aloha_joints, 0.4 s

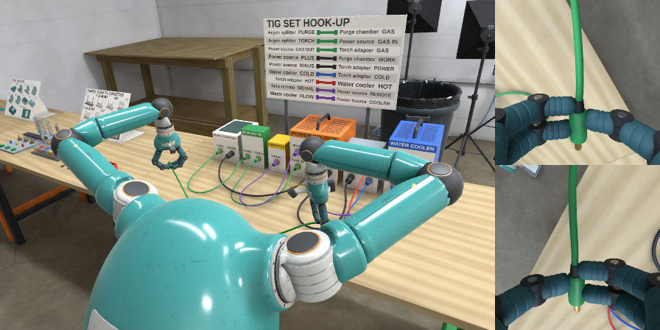R joints 117 63 -72 123 99 -95 52, 417 -131 146, 8 -10 -99, 83 56 1, 7, tips 0 -15 130, 12 8 131, -12 11 131. L joints 110 111 -72 113 102 -95 -7, 419 446 201, 8 11 -99, -82 58 0, 7, tips 0 14 128, 12 -9 130, -12 -11 130. Torso joints 396. Base. Camera -386 -429 762, 74 50 -44, 53 -85 -7
[1.918, 1.942, -1.249, 1.974, 1.787, -1.653, -0.119, 0.05, 0.000, 0.014, 0.128, 0.012, -0.009, 0.130, -0.012, -0.011, 0.130, 2.046, 1.108, -1.262, 2.143, 1.737, -1.658, 0.906, 0.05, 0.000, -0.015, 0.130, 0.012, 0.008, 0.131, -0.012, 0.011, 0.131, 0.396, 0.000, 0.000, 0.000]

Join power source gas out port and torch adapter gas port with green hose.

[2.132, 1.814, -1.306, 2.076, 1.863, -1.717, -0.162, 0.00, 0.000, -0.002, 0.118, 0.012, 0.004, 0.122, -0.012, 0.004, 0.122, 2.109, 1.096, -1.184, 2.111, 1.810, -1.715, 0.622, 0.00, 0.000, 0.003, 0.117, 0.012, -0.006, 0.122, -0.012, -0.004, 0.121, 0.396, 0.000, 0.000, 0.000]
